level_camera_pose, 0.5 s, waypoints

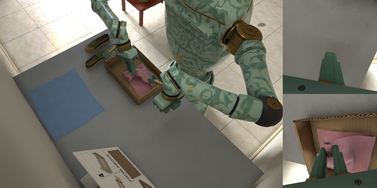R -25 835 634, 28 89 -36, -62 45 64, 13. L 114 792 415, 0 100 0, 80 0 60, 0. Base. Camera 926, 2 85 52, 100 -2 0
R494709408528589464438545564013 L528698354500600500580500560000 B500500500

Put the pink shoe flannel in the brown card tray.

R498710406517596478432528568010
